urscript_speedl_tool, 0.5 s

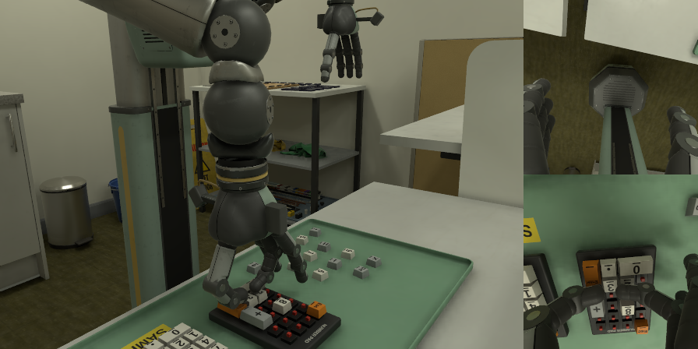R -21 294 484, 2 100 1, 63 -3 78, 10, tips 0 -15 129, 23 85 142, 0 13 130, -23 83 143. L 177 51 1041, 0 100 0, -53 0 -85, 126, tips 0 76 145, 23 -74 147, 0 -74 147, -23 -74 147. Base. Camera 327, 0 27 96, 100 2 0

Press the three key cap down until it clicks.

speedl(in_tool([0.000, 0.034, -0.006, -0.09, -0.01, 0.00]), a=5) # right
rq_move(219) # right
set_thumb([0.000, -0.004, 0.000]) # right
set_index([0.000, 0.025, -0.019]) # right
set_middle([0.000, 0.005, 0.000]) # right
set_ring([0.000, 0.027, -0.019]) # right
speedl(in_tool([0.000, 0.000, 0.000, 0.00, 0.00, 0.00]), a=5) # left
rq_move(0) # left
set_thumb([0.000, 0.000, 0.000]) # left
set_index([0.000, 0.000, 0.000]) # left
set_middle([0.000, 0.000, 0.000]) # left
set_ring([0.000, 0.000, 0.000]) # left
set_base([0.000, 0.000, 0.000])
